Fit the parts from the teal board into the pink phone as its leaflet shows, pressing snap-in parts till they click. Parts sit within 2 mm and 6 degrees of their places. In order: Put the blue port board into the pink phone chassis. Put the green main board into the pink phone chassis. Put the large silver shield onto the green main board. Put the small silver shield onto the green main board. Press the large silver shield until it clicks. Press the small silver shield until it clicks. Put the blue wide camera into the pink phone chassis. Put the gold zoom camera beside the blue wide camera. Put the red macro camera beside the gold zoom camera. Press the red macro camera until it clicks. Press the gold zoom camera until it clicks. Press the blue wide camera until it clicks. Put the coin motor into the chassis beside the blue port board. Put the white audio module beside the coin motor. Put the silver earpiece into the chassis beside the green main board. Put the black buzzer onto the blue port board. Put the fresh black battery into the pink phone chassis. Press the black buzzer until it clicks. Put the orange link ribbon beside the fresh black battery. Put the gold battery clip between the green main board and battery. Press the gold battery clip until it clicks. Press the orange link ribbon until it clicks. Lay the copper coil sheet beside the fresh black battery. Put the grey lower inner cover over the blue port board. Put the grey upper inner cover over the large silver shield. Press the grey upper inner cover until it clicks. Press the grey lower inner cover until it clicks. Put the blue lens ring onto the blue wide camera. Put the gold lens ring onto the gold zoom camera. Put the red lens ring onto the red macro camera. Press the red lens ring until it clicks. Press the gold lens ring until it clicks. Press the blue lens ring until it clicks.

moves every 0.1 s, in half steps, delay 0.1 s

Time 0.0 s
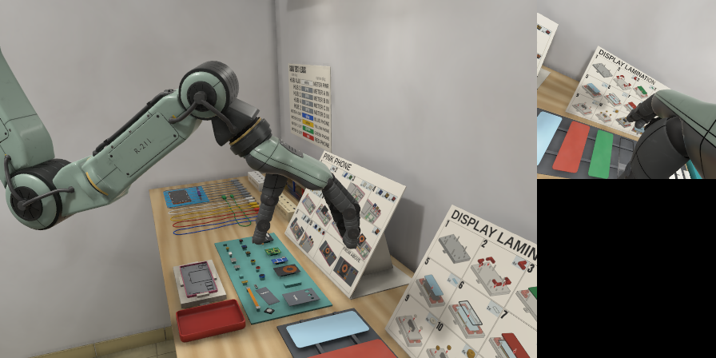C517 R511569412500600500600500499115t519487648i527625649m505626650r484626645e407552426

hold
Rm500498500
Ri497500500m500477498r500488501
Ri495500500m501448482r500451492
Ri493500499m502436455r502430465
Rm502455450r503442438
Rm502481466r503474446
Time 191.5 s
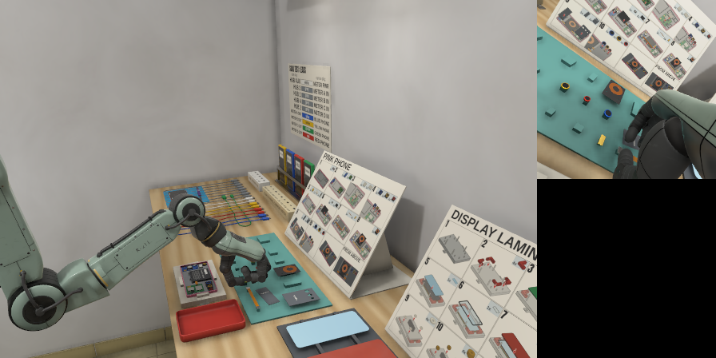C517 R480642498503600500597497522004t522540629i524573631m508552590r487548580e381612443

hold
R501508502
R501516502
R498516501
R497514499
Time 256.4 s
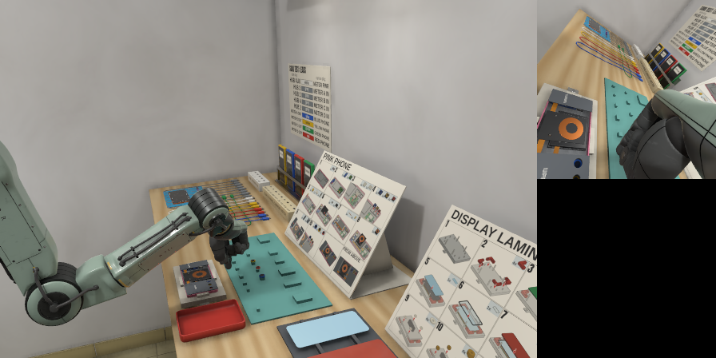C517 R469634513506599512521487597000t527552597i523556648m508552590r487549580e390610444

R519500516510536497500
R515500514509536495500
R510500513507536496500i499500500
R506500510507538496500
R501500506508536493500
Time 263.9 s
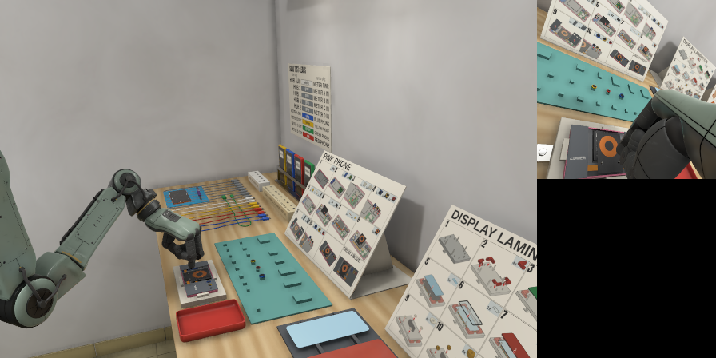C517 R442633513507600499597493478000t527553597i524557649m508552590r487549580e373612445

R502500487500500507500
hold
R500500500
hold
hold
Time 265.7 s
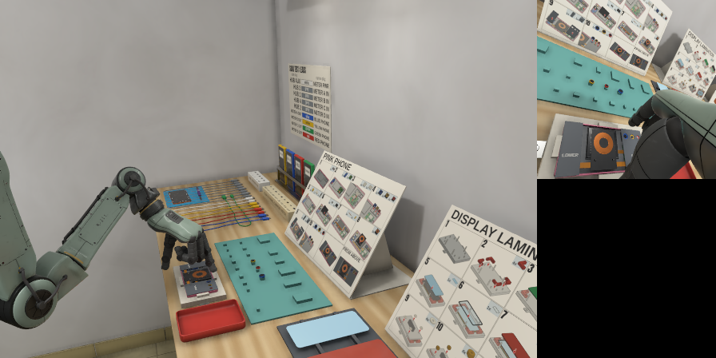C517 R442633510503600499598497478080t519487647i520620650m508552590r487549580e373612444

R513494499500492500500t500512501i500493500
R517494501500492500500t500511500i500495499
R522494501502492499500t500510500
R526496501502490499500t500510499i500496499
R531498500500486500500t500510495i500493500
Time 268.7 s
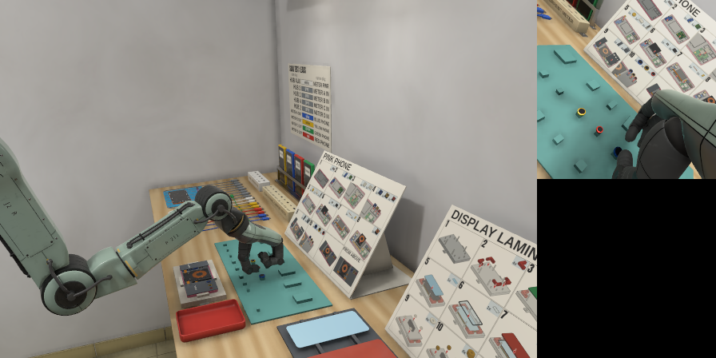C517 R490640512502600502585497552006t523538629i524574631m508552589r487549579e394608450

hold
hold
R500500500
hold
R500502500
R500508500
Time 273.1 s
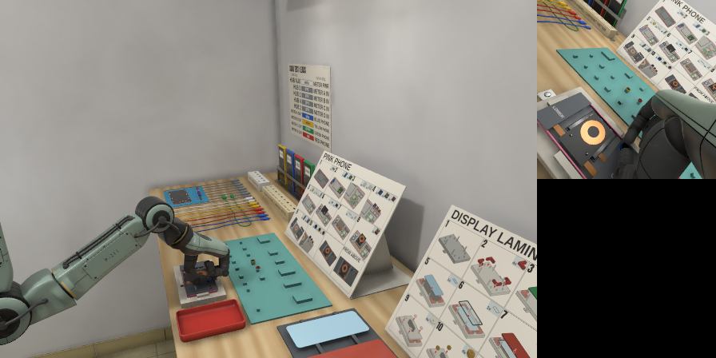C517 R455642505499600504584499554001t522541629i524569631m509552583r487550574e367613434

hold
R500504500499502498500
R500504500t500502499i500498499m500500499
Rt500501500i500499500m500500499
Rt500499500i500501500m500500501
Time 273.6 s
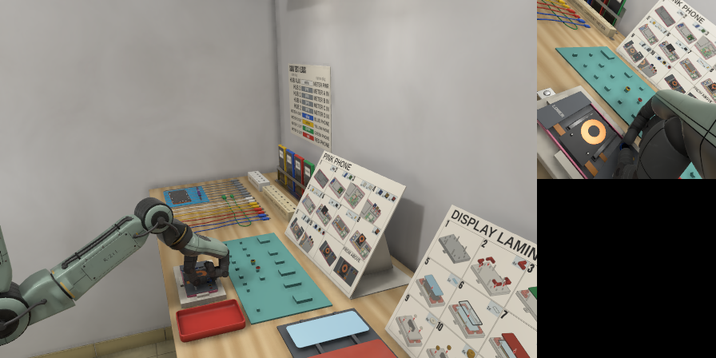C517 R455643505500600503584498554001t522541629i524569631m509552583r487550574e366613434

Rm500500501
Rt500498500i500502500
Rt500499500i500503500m500500502r500499502
Rt500501500i500502500m500500504r500499504
R500496500m499500504r500499505
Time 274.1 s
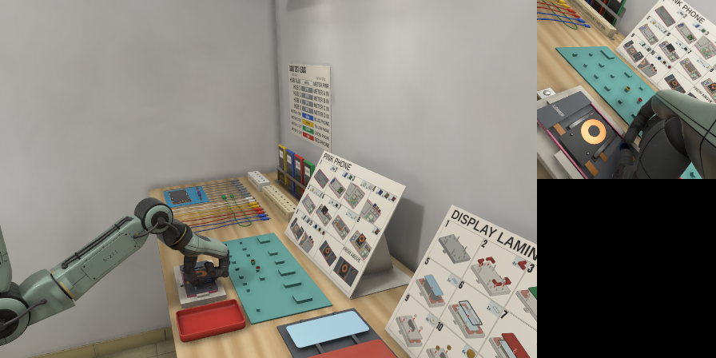C517 R455643505500600503584498554003t522539629i524571631m509552584r487549574e366613434

R500490500m499500504
R502484499r500500502
R502482496
R504482495
R504482495
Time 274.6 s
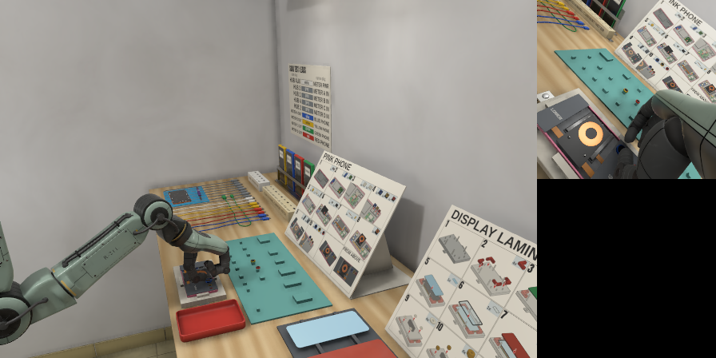C517 R456640504500600503584498554002t522541629i524572631m508552589r487548579e367613435

hold
R500496500
hold
hold
R508498509t500499499i500501499
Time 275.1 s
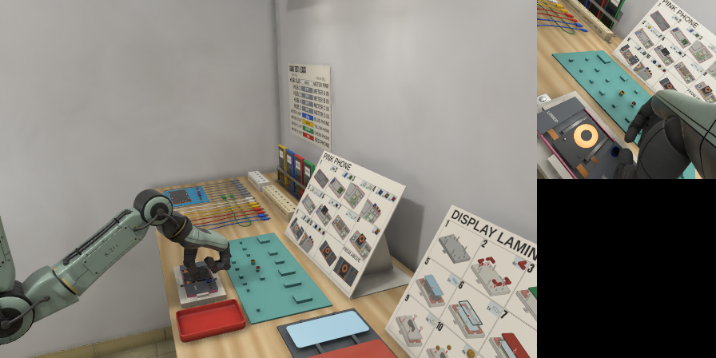C517 R456637504500600503584498554002t522541629i524572631m508552589r487548579e368613435

R519498519
R527498530t500499500
R535498539
R543498549499500498500
R551498558
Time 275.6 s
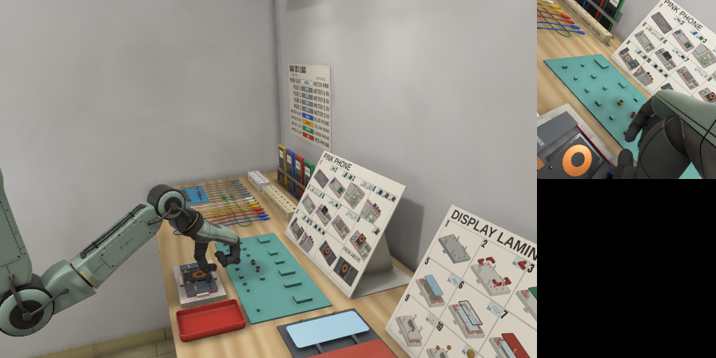C517 R463637511500600503584498554004t522540629i524573630m508552589r487548579e375612440

R554500563499500498500
R555502560
R549504555501500497500
R543506549501500497500
R534510538
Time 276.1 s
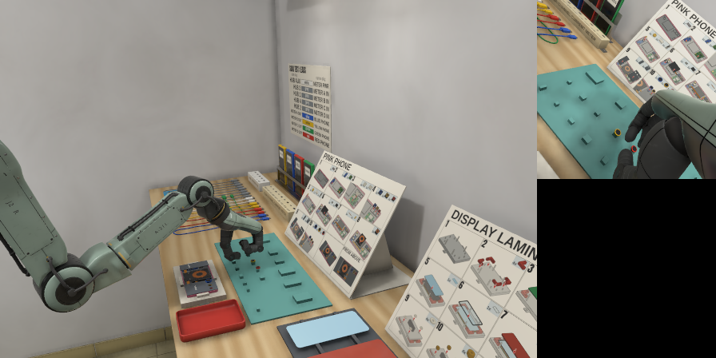C517 R477638528501600502584498554004t522540629i524573630m508552589r487548579e390609453

R526514528501500497500
R516516519
R508516509
R502510503
hold
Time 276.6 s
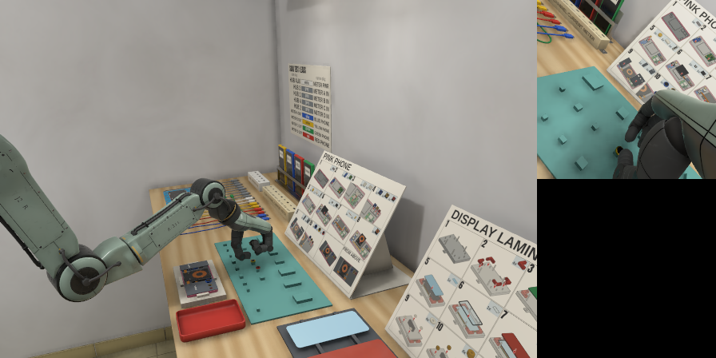C517 R483642534502600502584498554004t522540629i524573630m508552589r487548579e395606458

hold
R500508500
R500516500
R500516500
R500512500
hold
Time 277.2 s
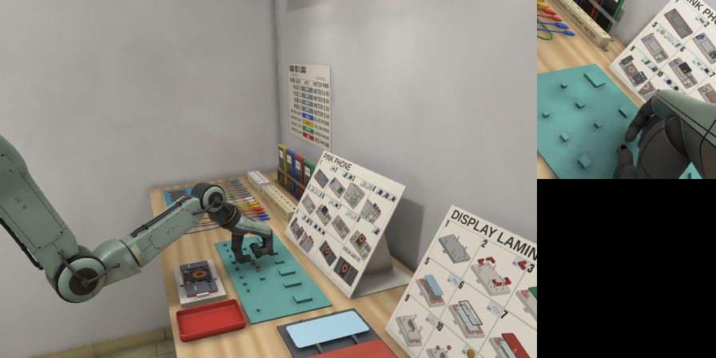C517 R483644534502600502584497554004t522540629i524573630m508552589r487548579e395607458

R500502500
Rt500502500i500499500
Rt500505500i500496501
Rt500505500
Rt500504500i500495500
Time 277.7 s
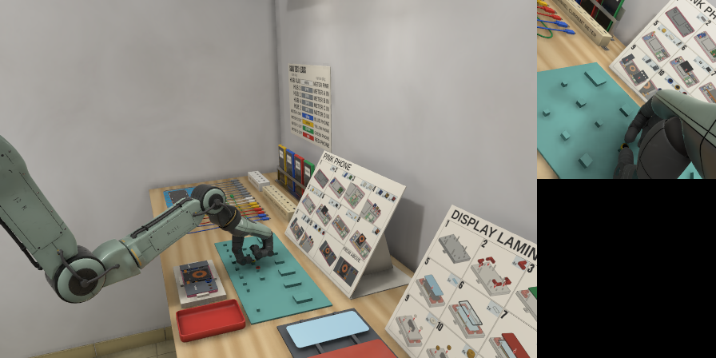C517 R483645534502600502584497554000t522543629i524571631m508552589r487548579e395607458

Rt500499500
Rt500500498i500497498m500500499r500500499
Rt500501498m500500497r500500497
R500496500t501503499m500500496r500500496
R500490500m500500496
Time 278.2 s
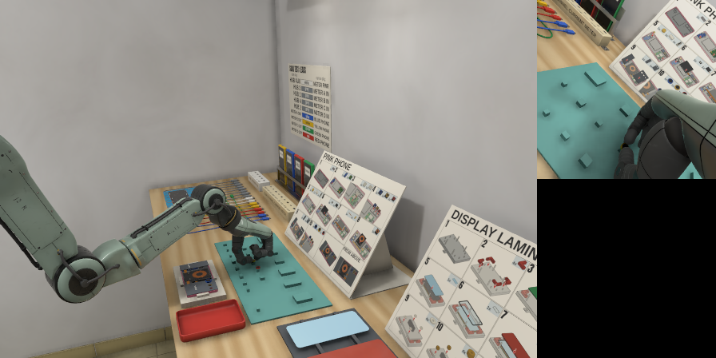C517 R483645534502600502584497554000t522542628i524569631m508552587r487549577e395607458

R500484500m500500497r500501497
R499482498m500501498
R499488498m500501498
R500496500
hold
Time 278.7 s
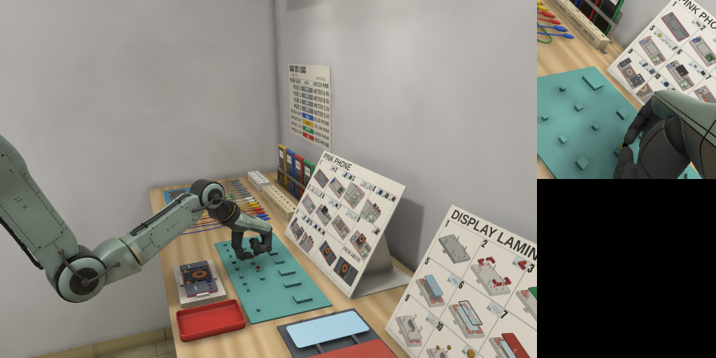C517 R483642534502600502584497554000t523543629i524569631m508553583r487550574e395607458

hold
R496490493
R488480484
R477480469498500501500
R467484457
R457490444499498503500
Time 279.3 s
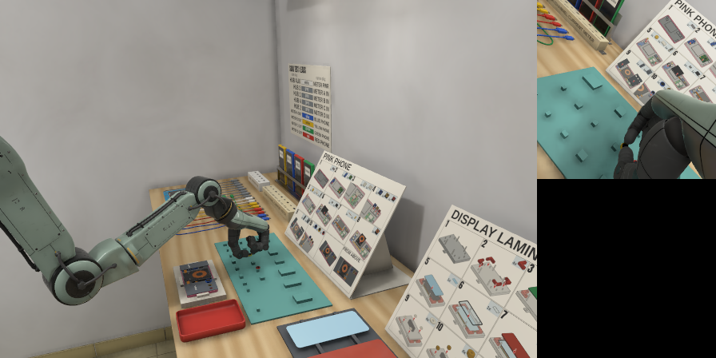C517 R480638530502600501584497554000t523543629i524569631m508553582r487550574e393608456

R448494433
R445498428499498503500
R443502429
R449506435498498504500
R456508442
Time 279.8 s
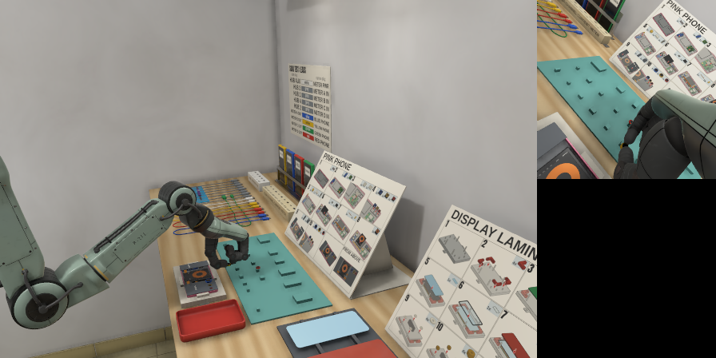C517 R466637512501600502583498555000t523543629i524569631m508553582r487550574e378612443

R465512453
R472516465498498501500
R482520478
R491520489t500503498
R498512497
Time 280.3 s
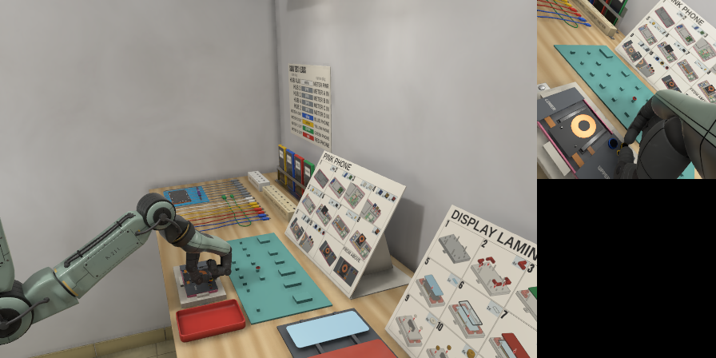C517 R457640501500600501583500556000t523543629i524569631m508553582r487550574e367613435

hold
hold
R500500500
hold
R500502500500496500500
R500502500501492497500
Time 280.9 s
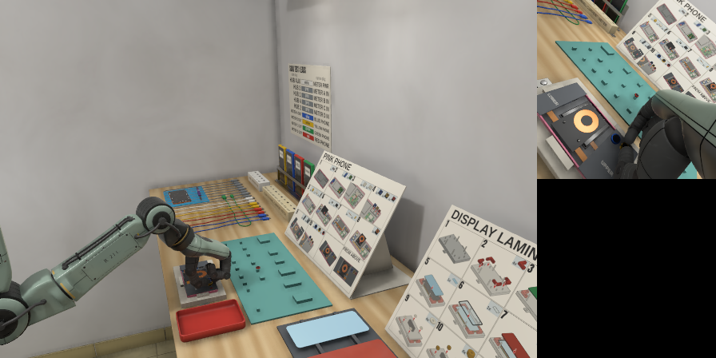C517 R457642500500600500583500556000t522543629i524570631m508553582r487550574e367613434

R500502500
R500504500t500502499i500498500
Rt500501500i500499500
Rt500499500i500501500
hold
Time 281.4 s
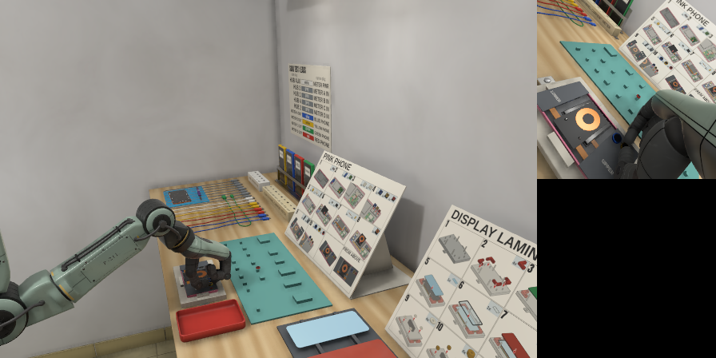C517 R457643500501600501580499559000t522543629i524569631m508553582r487550574e366613434

Rt500499500i500502500
Rt500499500m500500502r500499502
Rt500499500m500499504r500499504
R500494500m500499504r500499505
R500490500t500499500m500499504
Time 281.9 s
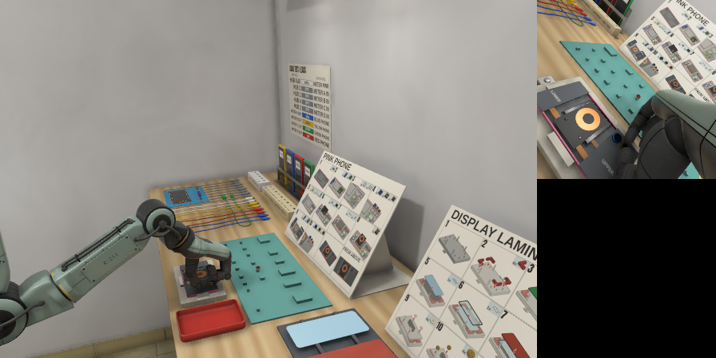C517 R457643500501600501581499559001t522542629i524571631m508553584r487549576e366613434

R501486497m500500503r500500502
R502482496
R504480495m500501502
R504482495
R502488499
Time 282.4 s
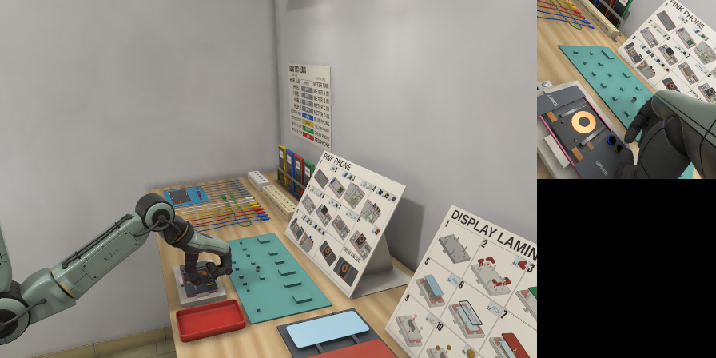C517 R457639499501600501581499559002t522541629i524572631m508552589r487548579e367613435

R500496500
hold
hold
R512498509i500501500
R524496521
R538498533500502500500
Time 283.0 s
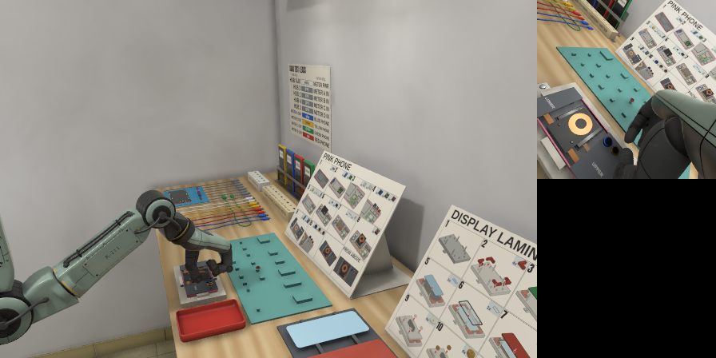C517 R458637500501600501581499559002t522541629i524572631m508553590r487548579e369613436

R551500542499504498500
R563498551501504497500
R570498558502504499500
R567502558502504499500
R561506552502506499500
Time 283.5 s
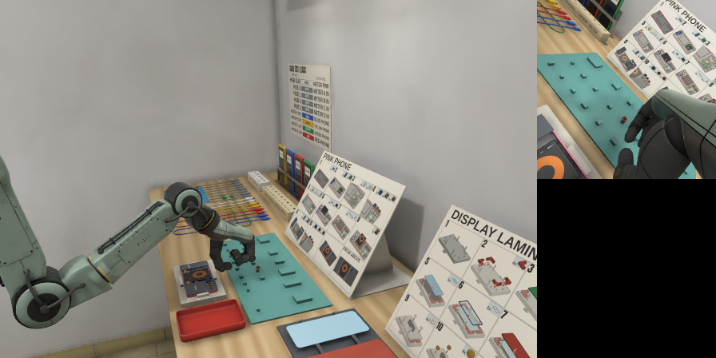C517 R473637512501600500582499557002t522541629i524572631m508553590r487548579e384611446

R551510542
R539514530501502497500
R524518521502502496500
R512518512
R504512502
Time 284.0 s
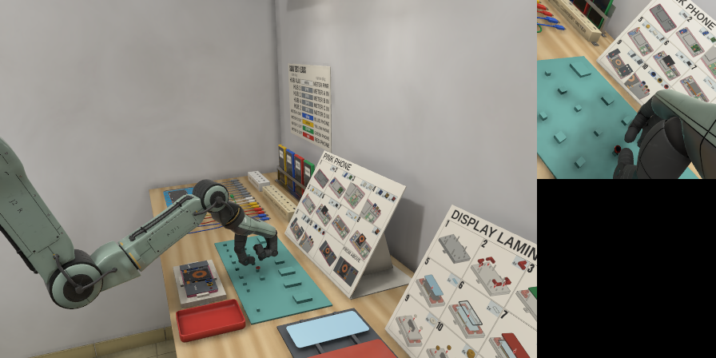C517 R486640523502600501584498554003t522541629i524572631m508553590r487548579e395607454

hold
hold
hold
R498508501
R498516501
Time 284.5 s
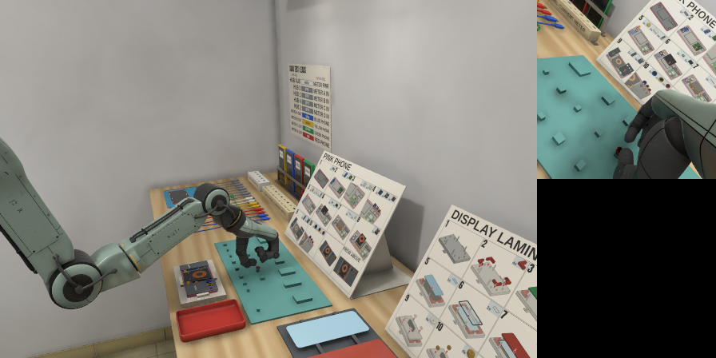C517 R487642523503600502584497554003t522541629i524572631m508553590r487548579e395608454

R499516498
R499512498
R500508500
hold
hold
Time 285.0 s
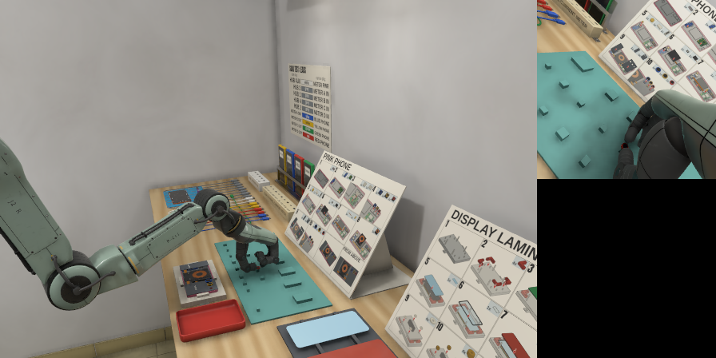C517 R486645523502600502584497554003t522541629i524572631m508553590r487548579e394608454

Rt500502500i500498500
Rt500505500i500495500
Ri500495500
Rt500504500i501494499
Rt500499499i500498499
Rt500501498i500498498m500500497r500500498
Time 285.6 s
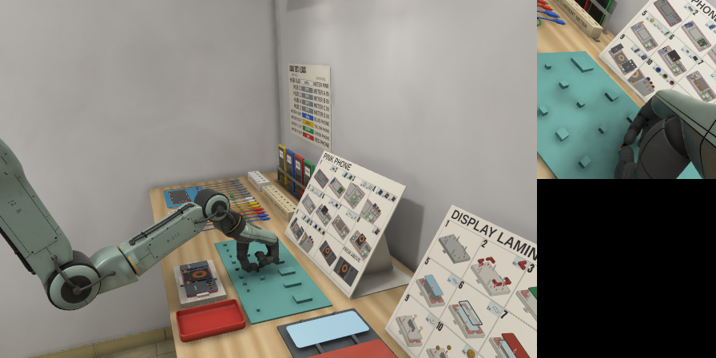C517 R487645523503600502584497554000t522544629i524569632m508553590r487548579e394608454

R500500500m500499496r500500497
R500494500t501503499i501498499r500500496
R500490500m500500496
R500484500r500501497
R499482498i500497499m500501497
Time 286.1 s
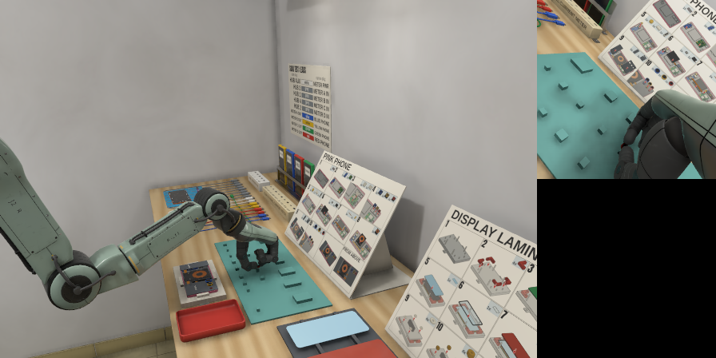C517 R487644523503600502584497554000t522544628i525568631m508552585r487548575e394608454

hold
R500498500
hold
hold
R494490494
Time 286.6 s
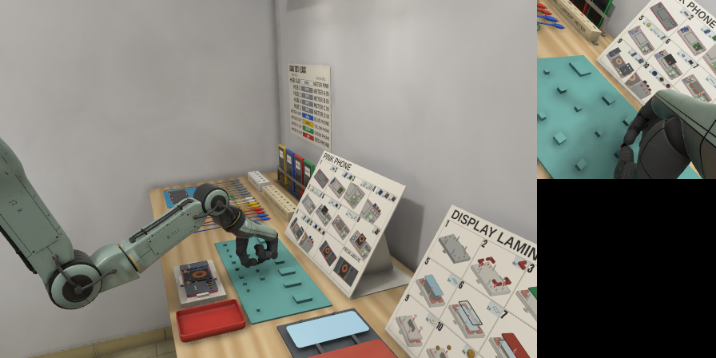C517 R486642523503600502584497554000t523544629i524568631m508553582r487549573e394608454

R487480489
R475480478
R463482466
R451488453498498501500
R444494445
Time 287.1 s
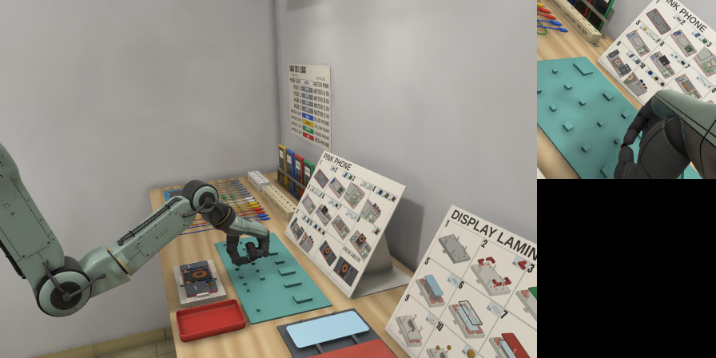C517 R480637517503600502584496554000t523544629i524568631m508553582r487549573e390609451

R439498441
R439502441498498501500
R445506447
R452508454
R461514463499498503500
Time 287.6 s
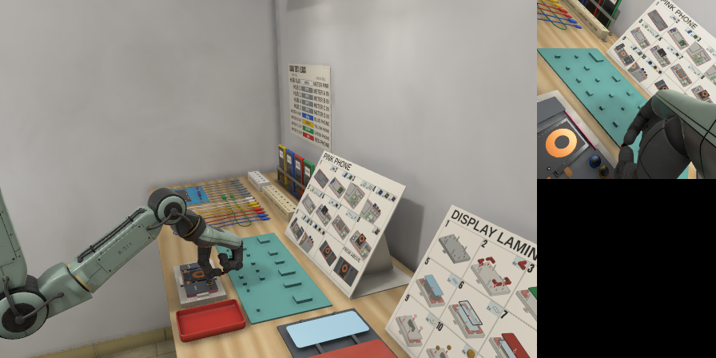C517 R464637502503600501583497555000t523544629i524568631m508553582r487549573e373612439

R471518471
R483520482
R493518492
R499512498
R500504500
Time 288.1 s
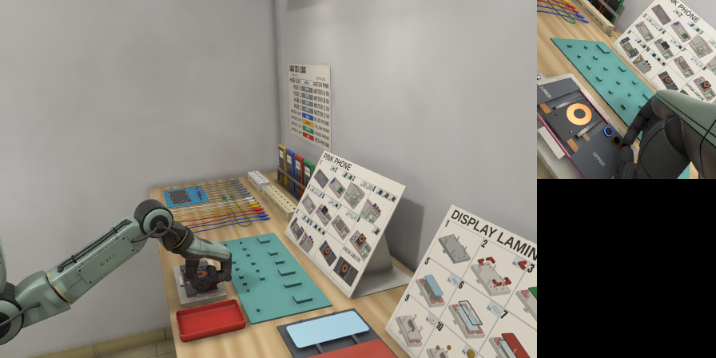C517 R458642496502600501583498556000t523544629i524568631m508553582r487549573e364613433

hold
hold
R500500500499500498500
R500502500498498497500
R498502501496498498500
R498502501t500502499i500498499
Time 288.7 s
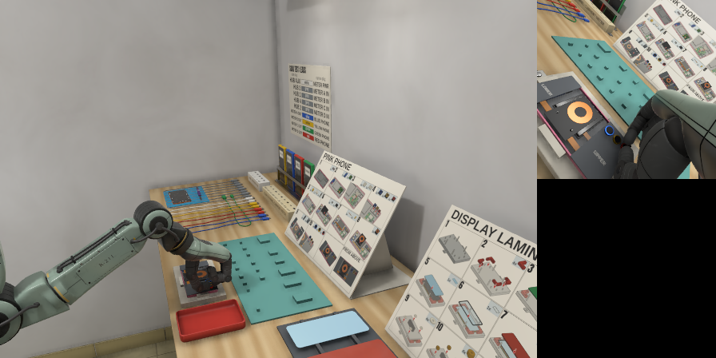C517 R458642496503600500582497557000t523544629i524568631m508553582r487549573e364612433

R500502500t500501500i500499500
Rt500499500i500501500
hold
Rt500498500i500502500
Rt500499500i500502500m500500502r500499502
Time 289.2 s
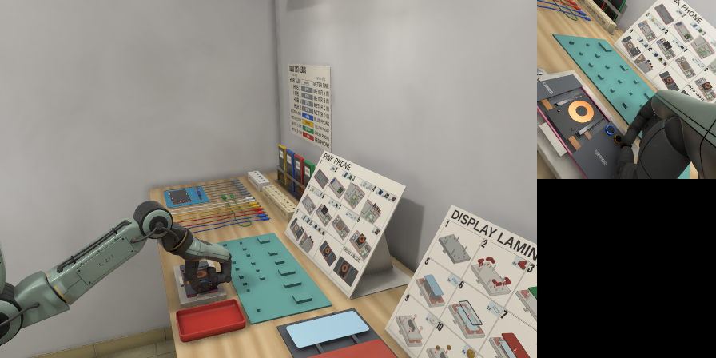C517 R458643496503600499582498557000t522543629i524569631m508553582r487549573e364612433

Rm500499504r500499504
R500496500m500499504r500499505
R500488500m500499504
R502480499m500500503r500500502
R502474496
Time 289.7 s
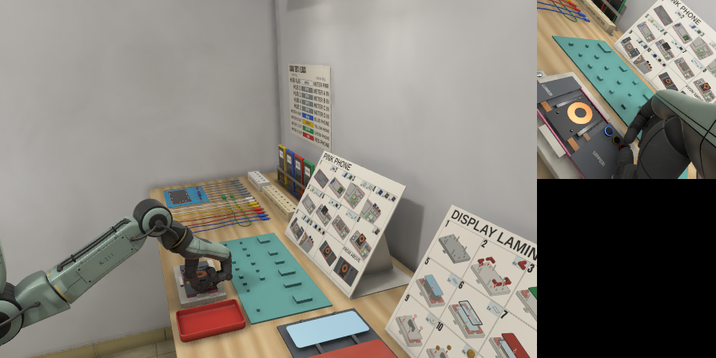C517 R458641496503600499582498557000t522542629i524571631m508552587r487548579e364613433

R504470495m500501502r500500501
R504472495
R502482496
hold
hold
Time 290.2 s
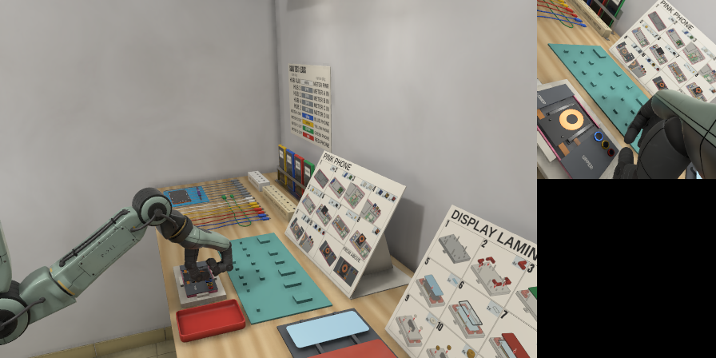C517 R459634495504600499582498557000t522542629i524571631m508552590r487548580e367613435

hold
Rt504502501i499504502m500500501
Rt528515502i497528511m499501517r500499508
Rt549534493i499563508m497536554r498510539
Rt550551477i508585487m495599550r494559563
Rt526558464i511563479m499619514r492611536
Rt495552464i510530483m501586481r494607497
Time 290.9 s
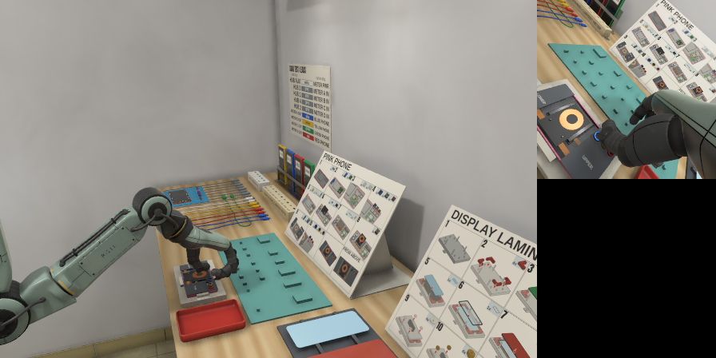C517 R459635495503600499582498557021t572573624i524635640m505592647r484561625e367613435

Rt484532478i505511490
Rt492511492i501501500m501507494r499516489
Rt497493506i493475520m499477514r500493505
Rt496475514i489436533m499420519r502446521
Rt483458514i491406524m501386480r506397497
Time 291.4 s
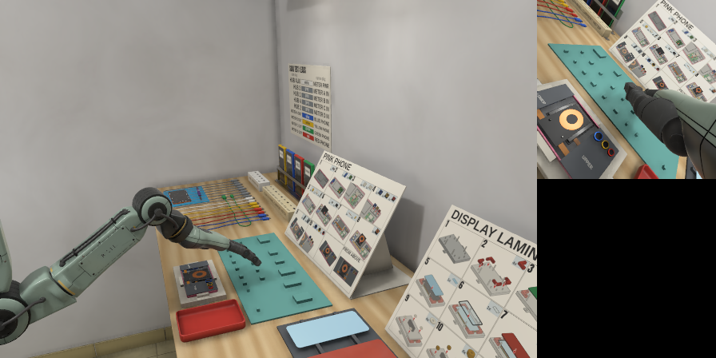C517 R459635495503600499582498557025t570622591i531661627m505671633r478664626e367613435

Rt469448503i497420507m503409449r508400453
Rt468455497i501453496m502460450r507443442
Rt477471493
Rt488487497m501498492
Rt494498495m500500494r500500493
